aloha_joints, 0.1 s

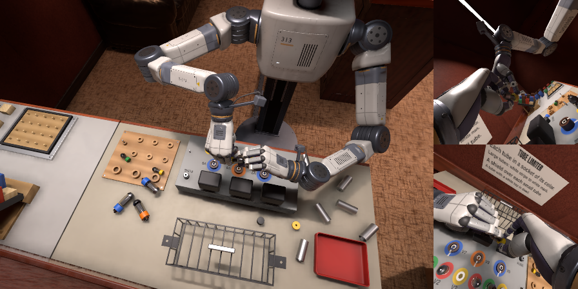R joints 84 51 -69 117 62 -82 68, 550 -155 223, 3 17 -98, 100 -1 3, 6, tips 16 31 125, 15 60 127, 7 44 66, -10 42 59, -22 41 53. L joints 49 18 -50 85 140 -40 -94, 550 -124 225, 17 -91 -37, 17 40 -90, 11, tips 15 -28 124, 16 -65 126, 6 -43 74, -10 -40 66, -21 -39 60. Torso joints 662. Base. Camera 837 -103 854, -45 -14 -88, -23 97 -4
[0.860, 0.309, -0.868, 1.492, 2.437, -0.693, -1.643, 0.11, 0.015, -0.028, 0.124, 0.016, -0.065, 0.126, 0.006, -0.043, 0.074, -0.010, -0.040, 0.066, -0.021, -0.039, 0.060, 1.470, 0.883, -1.201, 2.048, 1.090, -1.434, 1.184, 0.06, 0.016, 0.031, 0.125, 0.015, 0.060, 0.127, 0.007, 0.044, 0.066, -0.010, 0.042, 0.059, -0.022, 0.041, 0.053, 0.662, 0.000, 0.000, 0.000]

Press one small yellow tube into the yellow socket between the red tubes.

[0.859, 0.309, -0.868, 1.492, 2.437, -0.695, -1.643, 0.07, 0.015, -0.030, 0.124, 0.016, -0.060, 0.125, 0.006, -0.044, 0.074, -0.010, -0.040, 0.066, -0.021, -0.039, 0.059, 1.470, 0.883, -1.201, 2.048, 1.090, -1.433, 1.183, 0.00, 0.016, 0.040, 0.123, 0.016, 0.051, 0.125, 0.007, 0.044, 0.066, -0.010, 0.042, 0.059, -0.021, 0.041, 0.053, 0.662, 0.000, 0.000, 0.000]
